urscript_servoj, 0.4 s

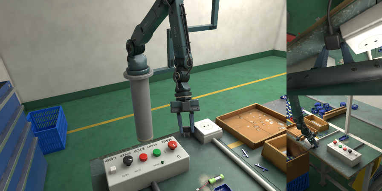R joints -16 48 126 18 -19 39, 449 42 38, 47 -16 -86, 35 93 2, 33. Camera 941 -285 490, -86 27 -44, 35 93 -9
servoj([-0.2746, 0.8428, 2.1979, 0.3082, -0.3285, 0.6775])
rq_move(178)

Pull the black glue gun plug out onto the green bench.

servoj([-0.2284, 0.8246, 2.1641, 0.2447, -0.2545, 0.5960])
rq_move(194)
